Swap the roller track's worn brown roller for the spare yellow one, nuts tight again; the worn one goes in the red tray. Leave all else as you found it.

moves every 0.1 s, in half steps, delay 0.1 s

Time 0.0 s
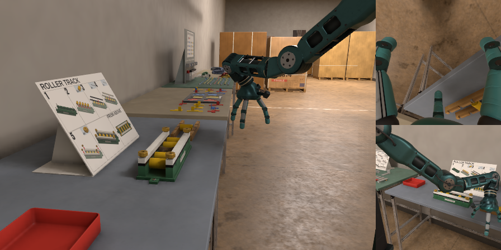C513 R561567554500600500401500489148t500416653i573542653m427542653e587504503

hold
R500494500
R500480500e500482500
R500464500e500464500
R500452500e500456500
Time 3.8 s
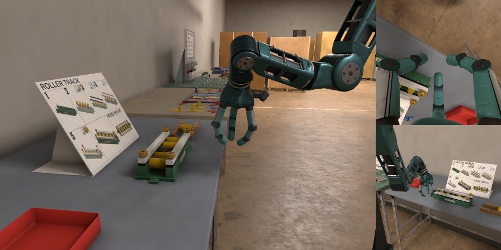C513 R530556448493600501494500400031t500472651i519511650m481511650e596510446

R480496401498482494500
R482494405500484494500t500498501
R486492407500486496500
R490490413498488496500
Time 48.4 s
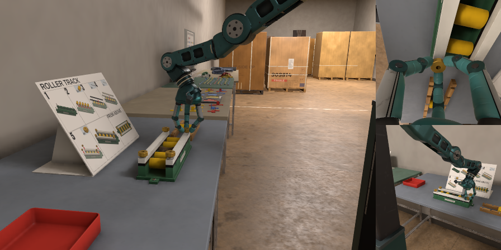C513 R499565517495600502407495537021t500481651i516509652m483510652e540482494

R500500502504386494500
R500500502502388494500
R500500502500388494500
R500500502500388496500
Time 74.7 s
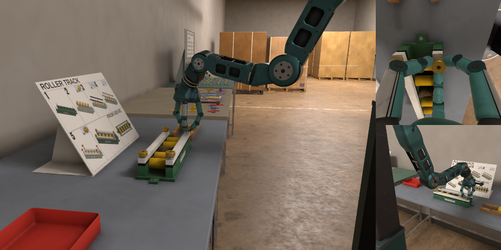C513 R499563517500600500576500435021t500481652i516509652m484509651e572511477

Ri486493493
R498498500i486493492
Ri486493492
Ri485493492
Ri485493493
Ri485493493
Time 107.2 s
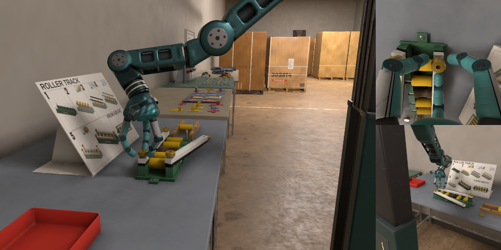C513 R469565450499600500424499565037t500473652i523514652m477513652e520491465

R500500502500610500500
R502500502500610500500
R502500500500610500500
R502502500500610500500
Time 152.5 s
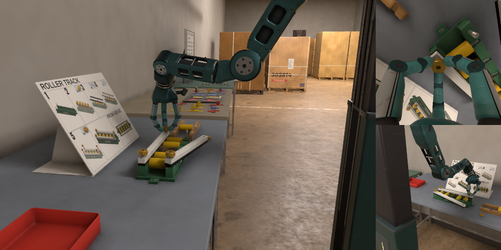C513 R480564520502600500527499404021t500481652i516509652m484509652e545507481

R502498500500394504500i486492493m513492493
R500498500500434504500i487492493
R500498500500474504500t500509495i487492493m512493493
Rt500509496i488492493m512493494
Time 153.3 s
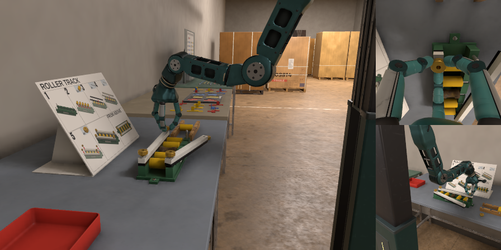C513 R480564520500600500578500437022t500481651i516510652m483510652e554511481

R500500500500518500500t500499500
R502500500500530500500t500498500i501501500m499501500
R502500498500560500500t500498500i502501500m498501500
R500500498500592500500t500495500i505503500m496503500
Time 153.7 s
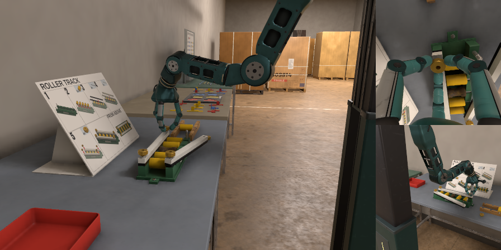C513 R480564520500600500565500424026t500478652i518510652m481511652e553511481

R498500500500608500500t500495500
R498500500500610500500i504502500m497502500
R498500500500610500500
R498498500500610500500
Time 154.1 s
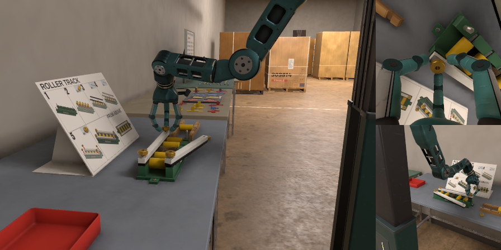C513 R480564519500600500492500400036t500473652i523513652m477513652e543507481

R498498500500610498500
R498498500500610498500
R500498500500610500500
R500500502500610500500m499500500
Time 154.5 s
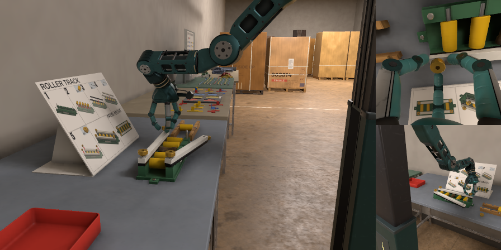C513 R480564519499600500421500438037t500472652i523514652m477513652e529496486

R500500502498608502500
R500498502498608502500
R502498500498610500500
R500498502498612500500
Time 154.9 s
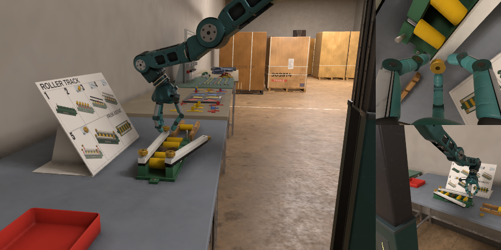C513 R480564519499600501401499514038t500472652i523514652m476514652e520484495

R500500502500610502500
R500500502498610502500
R502502500498610500500
R500500500498610500500
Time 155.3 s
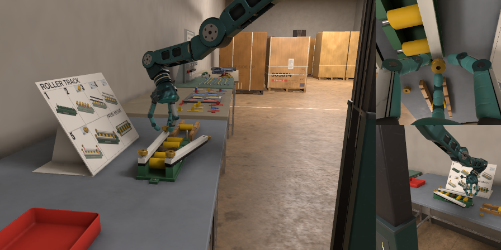C513 R480564520499600501443499582038t500472652i523514652m476514652e523483502

R500502500498610502500
R502502502500610502500
R502500500500612500500
R502500498500610500500
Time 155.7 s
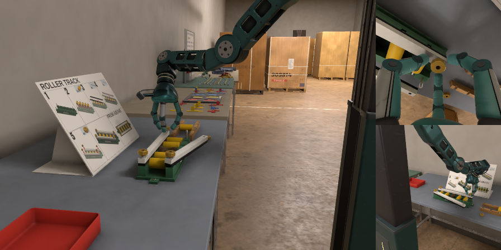C513 R480564520501600500520499598038t500472652i523514652m476514652e535496500

R500500498500610502500
R500502500500610502500
R502502500500610500500
R502500500502610500500
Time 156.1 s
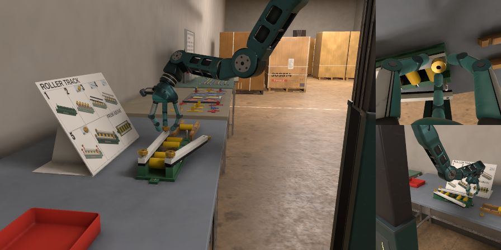C513 R480564520501600499586500552038t500472652i523514652m476514652e548506493

R500500498502608500500
R500500498502602500500
R498500500502564502500
R498500500502524502500
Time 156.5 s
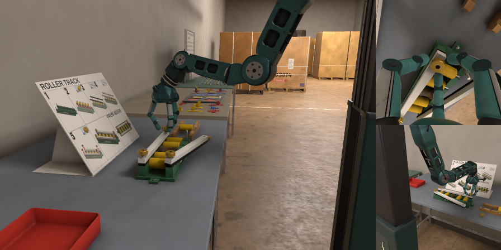C513 R480564520500600499598500479038t500472652i523514652m476514652e554511485

hold
hold
Rt500502500i498499500m502499500
Rt500507500i493496500m507496500
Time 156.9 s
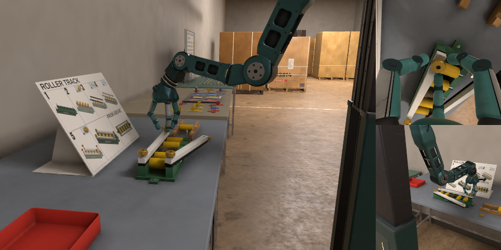C513 R480564520500600500597500475038t500472652i523514652m476514652e555511484

Rt500503501i499499500m502499500
Rt500504499i493496498m507496498
Rt500501500i498499500m502499500
Rt500505500i497498500m503498500
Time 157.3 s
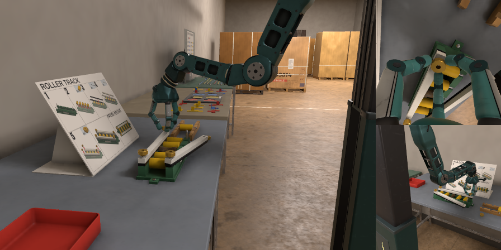C513 R480564520500600500597500475026t500478652i519511652m482510652e555511483

Rt500503501i502501501m503499501
Rt500501500i499499500m501500500
Rt500506497i490494496m509495496
Rt500511494i484491492m514492492
R500500500500492500500t500509496i488493494m512493494
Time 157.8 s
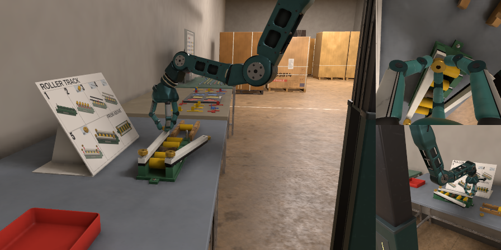C513 R480564520500600500597500475022t500480652i517510652m484509652e555511484

R500500498500456498500t500509495i487493493m513492492
R502500498500416498500m513492493
R502500500498396500500t500510495i486492492m514492492
R500500500498390500500t500512495i485491492m515491492
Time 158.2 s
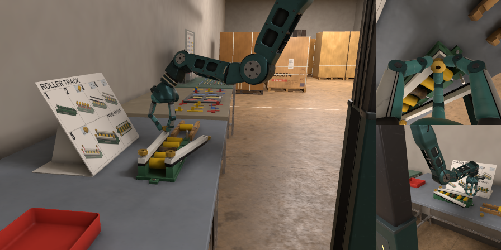C513 R480564520501600501599499516021t500480651i517510652m484509651e554510486

R500500500500388500500t500514494i483490490m517490490
R500498500500386500500i482490489m518489489
R500498500498386500500i482490490m518489489
R500498500498388500500m518489489
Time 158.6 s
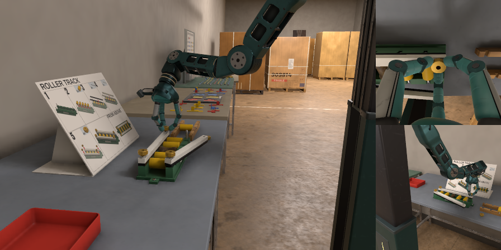C513 R480564520500600501554499584021t500481651i516509652m484509651e545504495

R500498500500388500500
R500498500500386500500
R500498500500388500500
R500498500500388500500
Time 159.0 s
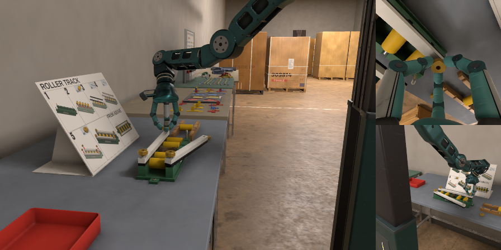C513 R480564520499600501474499596021t500481651i516509652m484509651e532492502

R500498498502388500500
R500498498502386500500
R500498500502386500500
R500498500502388498500
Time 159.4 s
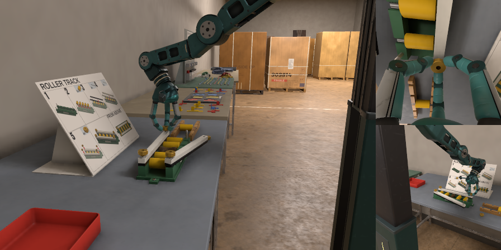C513 R480564520498600500411498545021t500481651i516509652m484509651e520481501

R500498498502388498500
R500500498500386498500
R500500500500386498500m518488488
R500500498502388500500m518488488
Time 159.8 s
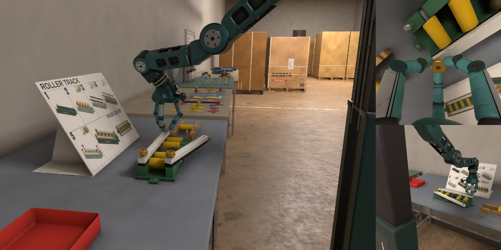C513 R480564520499600499407499464021t500481651i516509652m484509651e523488492

R500500498502388500500m518488489
R500500498502386500500t500514493m518488489
R500500498500386500500m518488489
R500500498500388500500m518488489
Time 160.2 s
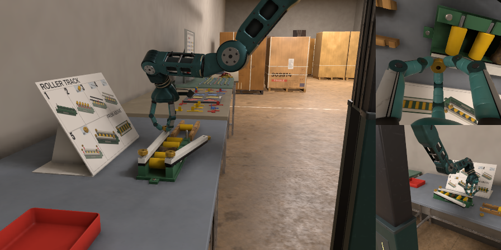C513 R480564520500600500464500407021t500481651i516509652m484509651e534501484

R500500498500388502500m518488489
R500500498500386502500m518488489
R500500498498388502500m518488489
R500498498498392502500m518487489
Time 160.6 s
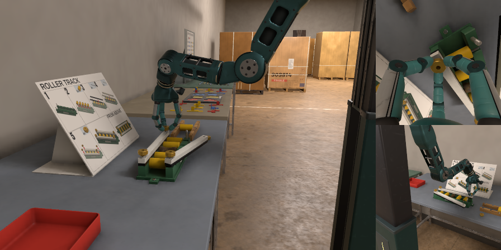C513 R480564520501600500545500411021t500481651i516509652m484509651e548509481

R500496500500430504500m518487489
R500494500500472504500m518487489
R500496498t500512494i485492492m516488490
R500498498498500500500t500509496i488494495m512490493
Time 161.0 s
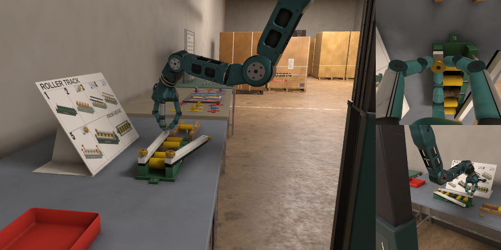C513 R480563520500600501578500437021t500481651i516509652m484509651e554511481

Ri488494494m512490492
Ri488494494m512490493
Ri488494494m512490493
Ri488494494m512490493
Ri488494494m512490493
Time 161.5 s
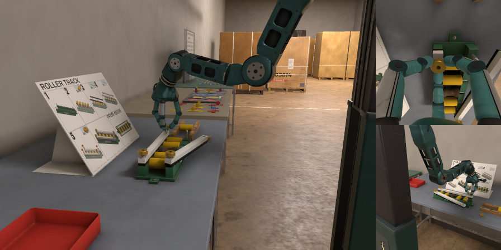C513 R480563519500600500578500437021t500481651i517510652m484509651e554511481

R498498502i488494494m512490493
Ri488494494m512490493
R500500500i488494494m512490493
Rt499509496i488494494m512490493
Rt499509496i488494494m512490492
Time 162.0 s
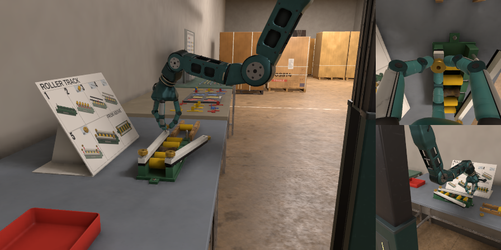C513 R480563520500600500578500437021t500481651i517510652m484509651e553511482

R500494500t499509496i488494494m512490492
R502486502500502500500t499509496i488494494m512490492
R510482510500504500500t499509496i488494494m512490493
R521488523500508500500t499509496i488494494m512490493
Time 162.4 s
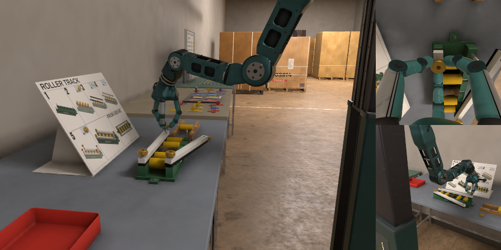C513 R480562520500600500577500437021t500481651i517510652m484509651e554511482

R537494536500514500500t499509496i488494494m512490493
R548498548500518500500t499509496i488495494m512490493
R558498559500522500500t499509496i488495494m512489493
R567500567500524500500t499509496i488495494m512489493
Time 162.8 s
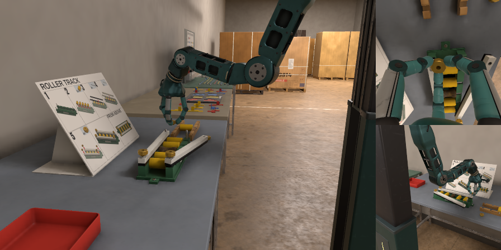C513 R487560527500600500571500430021t500481651i517510652m484509651e557512483

R571500573500526500500t499509496i488495495m513489493
R573500577500528498500t499509496i488495495m513489493
R575502577502530498500t499511495i486494493m514488491
R575504577502528498500t499509496i488495494m513489492
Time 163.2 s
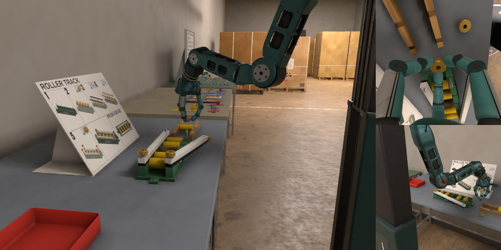C513 R502560542500600499556500417021t500481651i517510652m484509651e562513486

R573516573500528500500t499510496i487494494m514489492
R565534567500528500500t499511495i485493493m515488491
R550552552502524498500t499513494i483492491m517486489
R531560531502522498500t499514493i482491490m518486488
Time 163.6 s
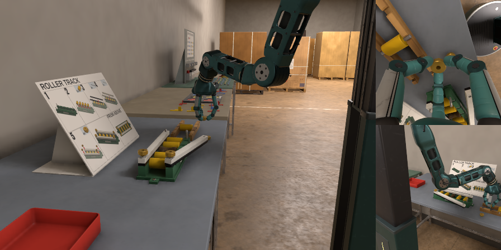C513 R518564558500600499537499407021t500481651i517510652m484509651e565513491

R515560515502516500500t499514493i482491490m518486488
R504552504502508500500t499513493i482492490m518486488
R500540500t499513493i482492490m518486488
R500528500t499513494i482492491m518486488
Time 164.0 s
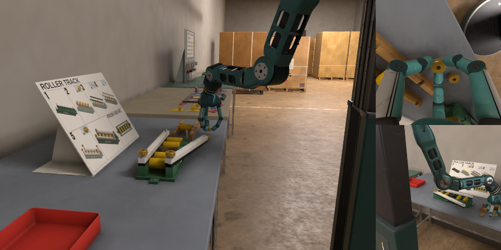C513 R522577563500600499526500403021t500481651i516509652m484509651e565512493

R500518500t499511495i485493493m516487490
Rt499509496i489496495m513489492
Rt499509496i489496495m513489492
Rt499509496i489496495m513489492
